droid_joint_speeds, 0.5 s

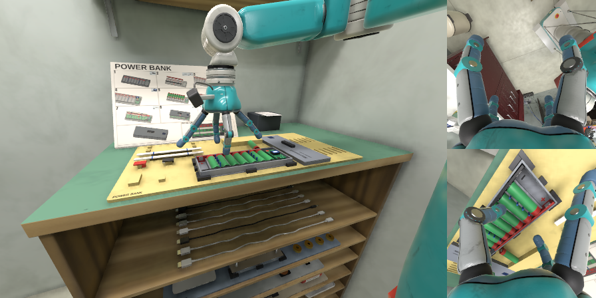R joints 84 75 -80 120 94 -79 87, 410 -285 57, 0 0 -100, 90 -43 0, 63, tips 0 -38 123, 93 0 112, 0 38 123, -96 0 108. L joints 141 72 -94 84 -49 115 -45, 387 290 431, 0 0 -100, 0 -100 0, 126, tips 0 73 123, 73 0 123, 0 -73 123, -73 0 123. Torso joints 344. Base. Head -41 21. Camera 148 -61 174, 70 -62 -35, -66 -75 0

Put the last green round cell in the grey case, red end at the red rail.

[-0.20, 0.44, 0.03, -0.26, 0.09, 0.07, -0.54, 0.49, 0.000, 0.000, 0.000, 0.000, 0.000, 0.000, 0.000, 0.000, 0.000, 0.000, 0.000, 0.000, 0.00, 0.00, 0.00, 0.00, 0.00, 0.00, 0.00, 0.00, 0.000, 0.000, 0.000, 0.000, 0.000, 0.000, 0.000, 0.000, 0.000, 0.000, 0.000, 0.000, 0.000, 0.000, 0.000, 0.000, 0.00, 0.00]
